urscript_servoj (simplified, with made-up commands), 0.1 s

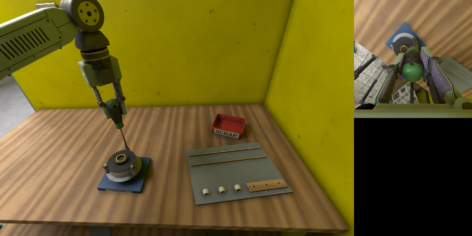R joints -70 118 75 87 62 105 -83, 693 169 246, 0 1 -100, 85 -53 0, 31. Torso joints 606. Base. Camera 359 -165 511, 75 30 -58, 33 -94 -6
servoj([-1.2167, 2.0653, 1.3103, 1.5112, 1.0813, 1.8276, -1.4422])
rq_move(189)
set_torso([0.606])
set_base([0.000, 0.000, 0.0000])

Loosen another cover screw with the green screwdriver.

servoj([-1.2167, 2.0715, 1.3247, 1.5128, 1.0693, 1.8109, -1.9612])
rq_move(209)
set_base([0.000, 0.000, 0.0001])
